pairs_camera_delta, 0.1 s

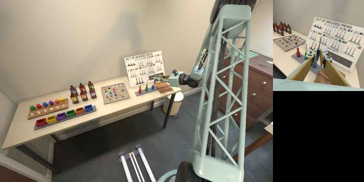R 184 -118 1111, -69 -11 71, 64 -54 54, 12. Camera 803, 0 -74 -67

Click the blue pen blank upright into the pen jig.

position x=-3 y=+8 z=+6 rotation rx=+3.0 ry=-7.7 rz=+3.0 grip=-12
